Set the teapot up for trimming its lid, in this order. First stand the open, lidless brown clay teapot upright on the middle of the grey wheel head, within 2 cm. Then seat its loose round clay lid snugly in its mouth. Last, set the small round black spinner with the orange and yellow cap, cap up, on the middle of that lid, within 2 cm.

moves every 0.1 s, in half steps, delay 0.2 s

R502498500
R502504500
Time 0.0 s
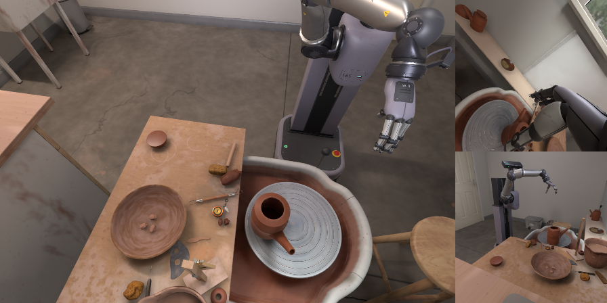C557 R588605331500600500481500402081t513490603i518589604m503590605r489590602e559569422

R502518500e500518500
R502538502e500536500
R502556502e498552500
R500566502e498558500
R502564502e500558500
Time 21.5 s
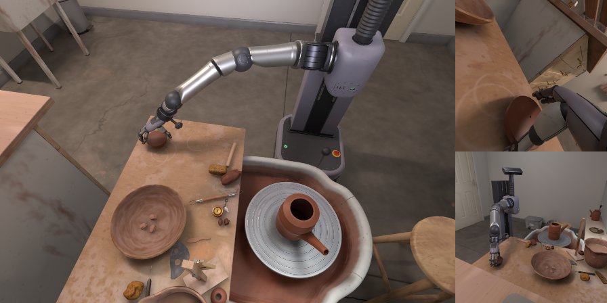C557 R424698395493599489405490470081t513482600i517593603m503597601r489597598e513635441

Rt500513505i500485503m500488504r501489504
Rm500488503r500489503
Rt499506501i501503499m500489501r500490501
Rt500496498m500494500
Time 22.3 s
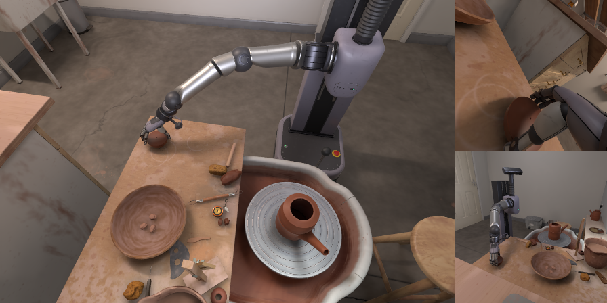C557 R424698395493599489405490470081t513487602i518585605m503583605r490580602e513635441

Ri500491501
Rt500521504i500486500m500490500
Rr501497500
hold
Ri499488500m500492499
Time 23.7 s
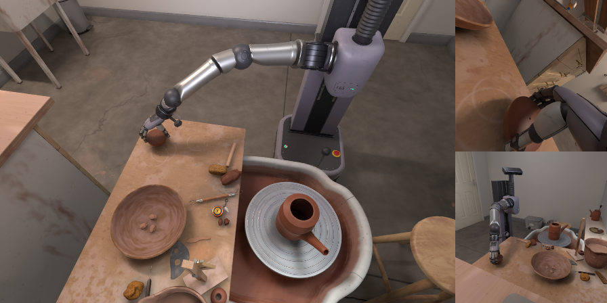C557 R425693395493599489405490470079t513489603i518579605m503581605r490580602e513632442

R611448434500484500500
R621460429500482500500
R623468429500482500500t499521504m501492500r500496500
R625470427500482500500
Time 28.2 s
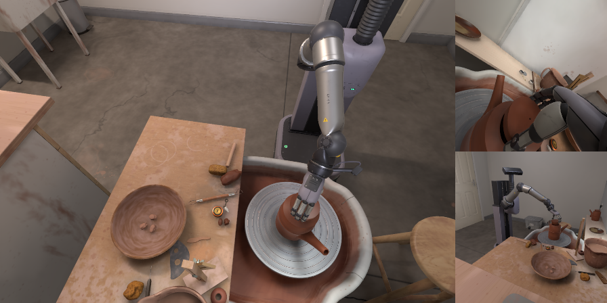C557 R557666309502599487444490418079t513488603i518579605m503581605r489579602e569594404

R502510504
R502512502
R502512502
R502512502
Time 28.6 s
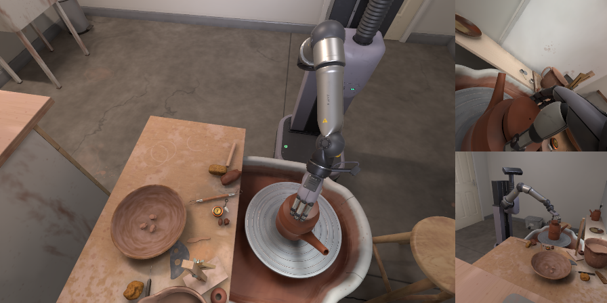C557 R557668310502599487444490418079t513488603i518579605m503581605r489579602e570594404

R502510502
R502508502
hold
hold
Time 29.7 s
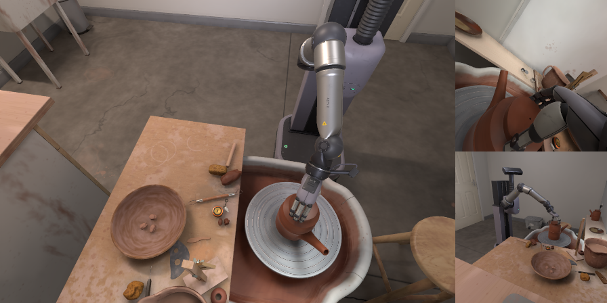C557 R557670310502599487444490418080t513487603i518579605m503581605r489579602e571595403

R502490502t500498499i500503500m500503500r500503500
R502484502t500497498i500504500m500504500r500504500
R500474502t499495497i500507500m500509500r500509500
R490458503500498502500t499495497i500512496m500511498r500512498e473488516
R474444504500496502500t499499499r500511498e458488523
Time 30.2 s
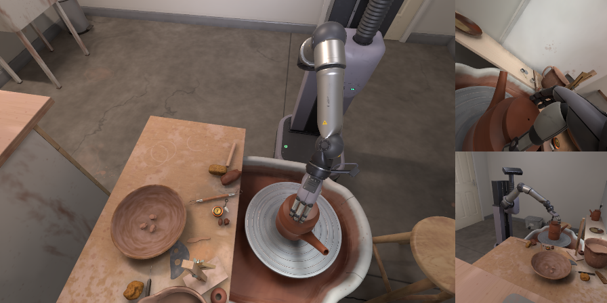C557 R557669310502599487444490418081t514485601i518582605m503584605r489582602e571594403

R438448508502494502500t500502501
R403466513504490502500
R377488517506488502500
R365508518508486501500
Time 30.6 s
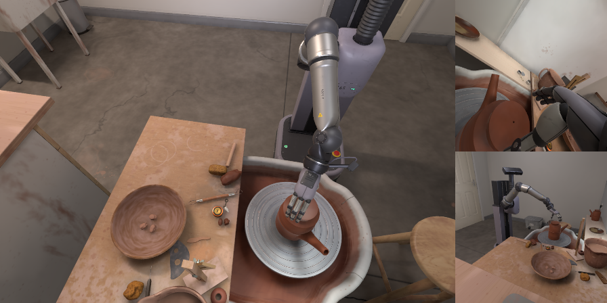C557 R554663311501599487446490417081t513482599i518594602m503594603r489594600e565593406

R363526518508486501500
R367540518508486501500
R371554517506486502500
R375566517506486504500
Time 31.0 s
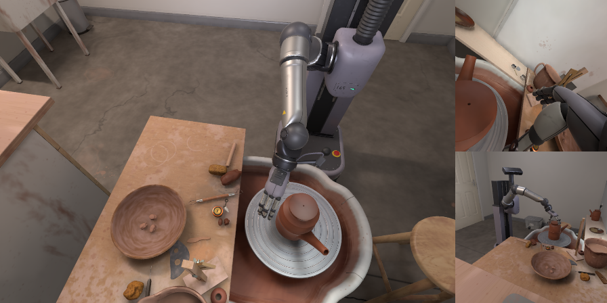C557 R532663313501600491452493412081t513484601i518594601m503595603r489595600e550598409

R379574517506486504500
R383578517506486504500
R383580517506486504500
R387578516506488502500
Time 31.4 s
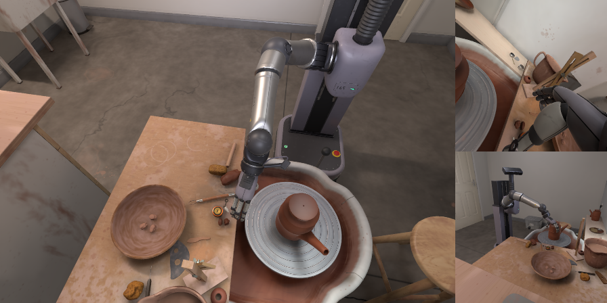C557 R513673316501600495459496409081t513484601i518594601m503595603r489595600e538609410

R399570515506488502500
R417556514504490502500
R445536510
hold
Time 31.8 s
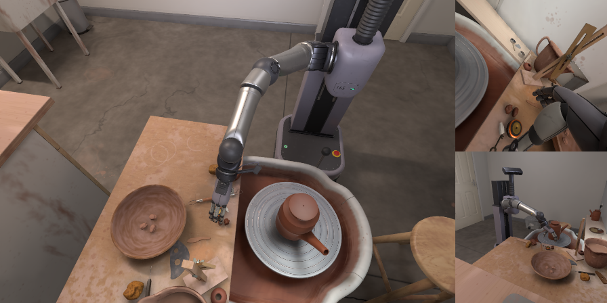C557 R496685318501600499466499406081t513484601i518594601m503595603r489595600e531624408

R490506503
hold
hold
hold
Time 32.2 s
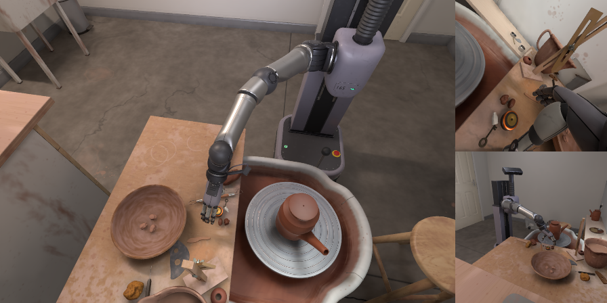C557 R491689319500600500468500405081t513484601i518594601m503595603r489595600e531632406

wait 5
R502518502t500509504i500492504m500491502r500491502
R502538504t500512504i500489504m500487502r500487502
R502556504t500512503i500488503
R502560504t500510501i500490501m500490501r500489501
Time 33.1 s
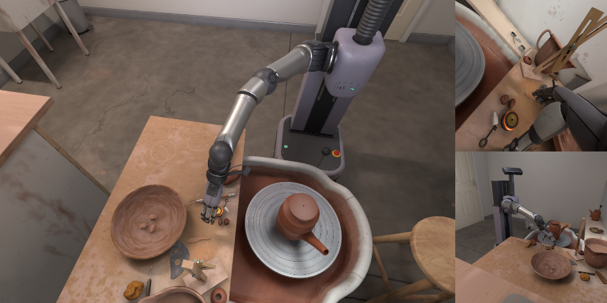C557 R491690319500600500468500405081t513487602i518592603m503591604r489591601e531633406

R500552502t500504500i500488500m500489500r500494500
R502540502i500494500m500495500r500494500
R500524502i500494500m500495500r500495500
Rt499505500m500497500r500495500
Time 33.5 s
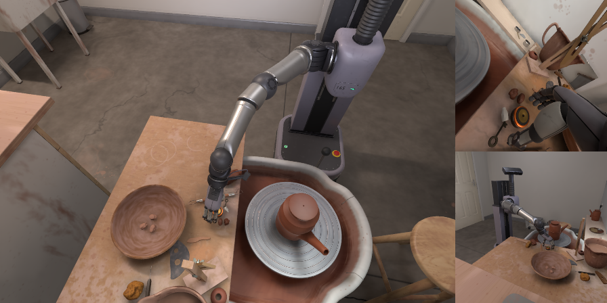C557 R491699319500600500468500405065t513499604i518576605m503576605r489578602e531637406

hold
Rt500506500
Rt500502500i500499500
Rt500506500i500496500m500498500
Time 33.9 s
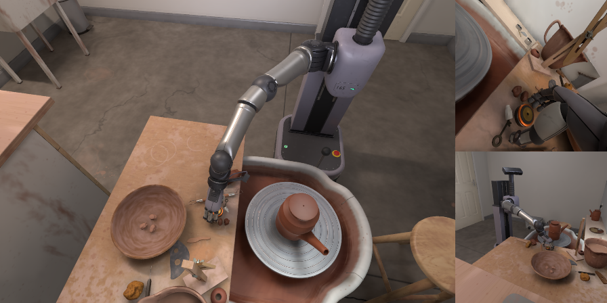C557 R490701319500600500468500405058t512502604i518573605m503573605r489573602e531639405

Ri500495500m500496500r500496500
Rt500512500i500488500m500488500r500488500
Rt500512500i500488500m500488500r500488500
Rt500512500i500489500m500488500r500488500
Rt500509500i500495500m500495500r500495500
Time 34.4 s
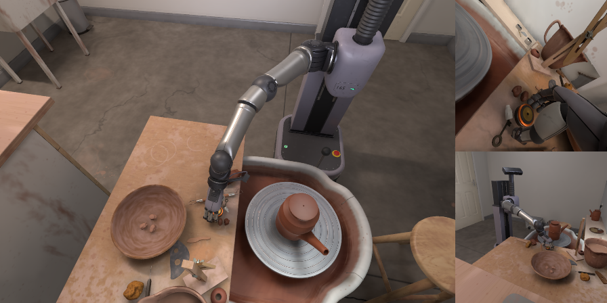C557 R490701319500600500468500405046t513509604i518567605m503568605r489569602e531639405

Rt500500499i500499500m501500500r500495500
Rt501506499i499496499m500499499
Rt501512497i499492498m500497498r500497500
Rt501516497i499491498m500496499
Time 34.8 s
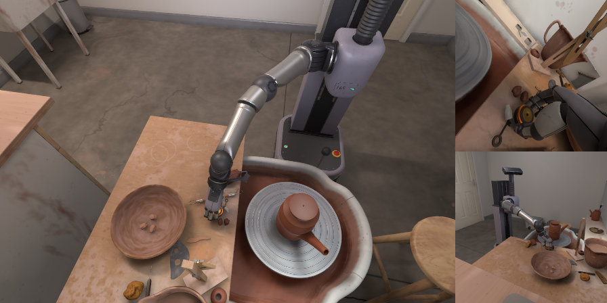C557 R490701319500600500468500405032t512515605i518561606m503560606r489558602e531639405

Ri500491498
Rt501516497i500489498m500495499r500498500
hold
hold
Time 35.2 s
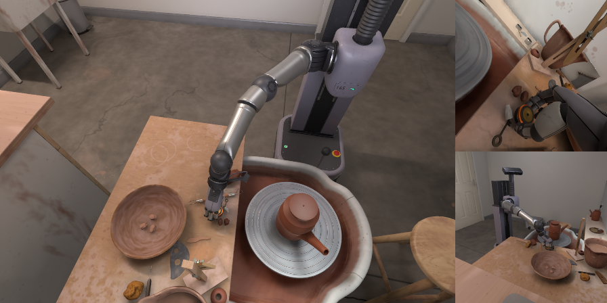C557 R490701319500600500468500405031t512516604i518560605m503560605r489555602e531639405

R502474500
R506450500
R522420498
R546400497e492420525
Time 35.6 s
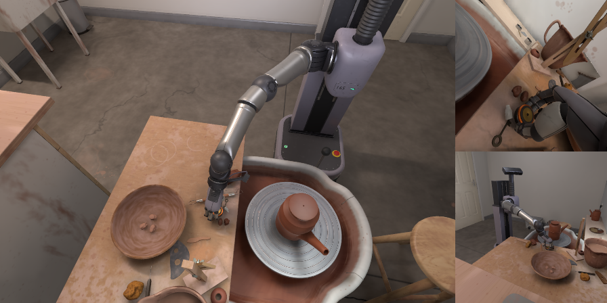C557 R490701319500600500468500405031t512517604i518560606m503560605r489553602e531639405

R574396495
R596400491
R608406490
R616410490
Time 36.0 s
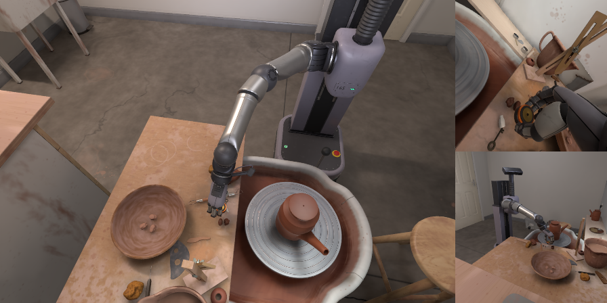C557 R496688318500600500468500405031t512516604i518560606m503559605r489553602e530628408

R618410489
R618412489
R620418489e546432503
R624426489e550440498
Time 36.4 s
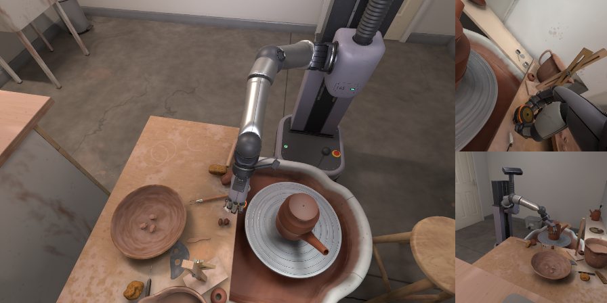C557 R512674316500600499468499405031t512516604i518560606m503559605r489553602e535613410

R632442488e556446494
R637458486
R639480486
R635496486
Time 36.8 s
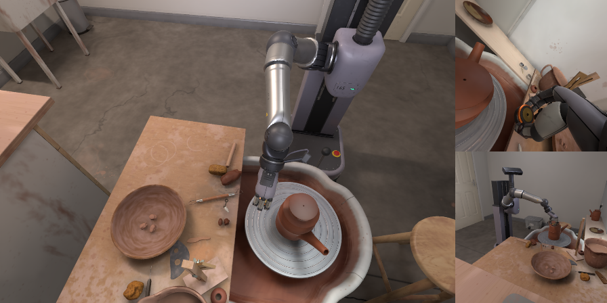C557 R531663315500600499468499405031t512516604i518560606m503559605r489553602e542603410

R610516490
R582526492
R548532497
R524528498
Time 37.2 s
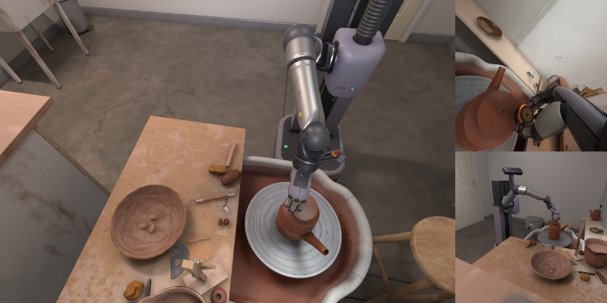C557 R551661312500600500468500405031t512516604i518560606m503559605r489553602e553598407

R510520499
hold
hold
hold
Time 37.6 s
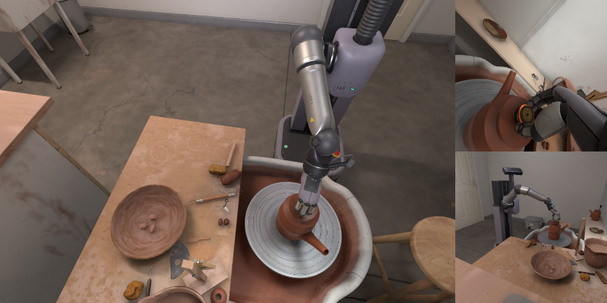C557 R557665311500600500468500405031t512516604i518560606m503559605r489553602e557598405

R502498502
hold
Rt501512498i499492498m501496499
R502496502t500504500i500497500m500499500
R502494502t500499500i500501500m500501500r500501500
R502490502t500498500i500502500m500502500r500503500
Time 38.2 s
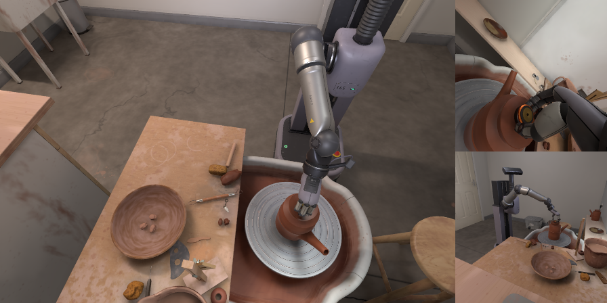C557 R557666311500600500468500405031t512516604i518560606m503559605r489553602e557598405

R502488500t500497500i500503500m500504500r500504500
R502482500t500496500i500504500m500505500r500505500
R502474502t500489500i500512500m500512500r500514501
R503452510t500483500i500519500m500518500r500521501
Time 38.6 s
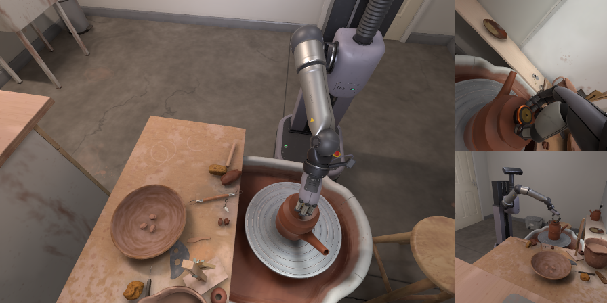C557 R557665311500600500468500405037t512513605i518563606m503562605r489556602e557598405

R506430524t501487500i500516499e488472533
R512414555r500514499e486452561
R516412585i500502499e486438583
R517422595e491438591
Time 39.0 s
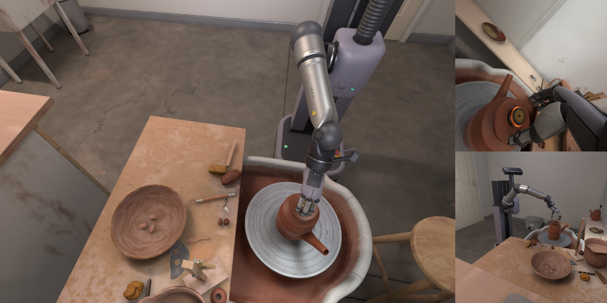C557 R557658313500600500468500405069t512498605i518580606m503580606r489576603e557596407

R516438585e492448581
R512460559e494468555
hold
hold
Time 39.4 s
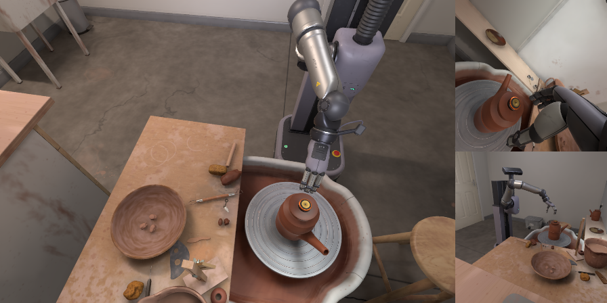C557 R560647326500600499468499405071t513497605i518581605m503581605r489581602e555586420

hold
hold
hold
hold
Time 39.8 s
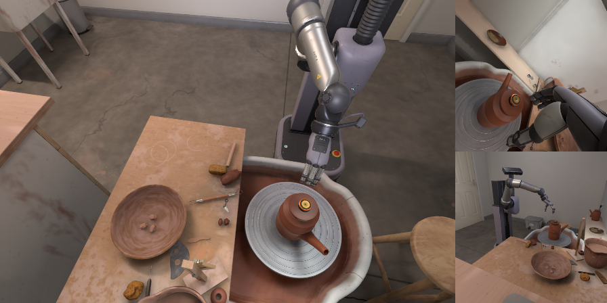C557 R560645329500600500468500405071t513497605i518581605m503581605r489581602e554584424

hold
hold
hold
hold
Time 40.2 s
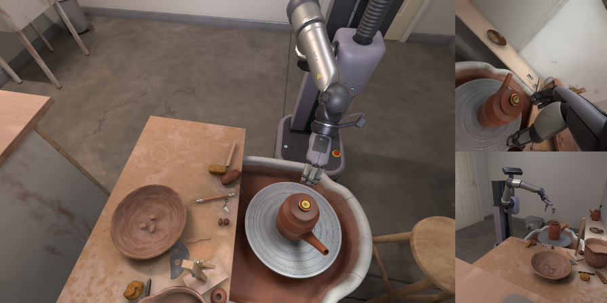C557 R560645329500600500468500405071t513497605i518581605m503581605r489581602e554584424

hold
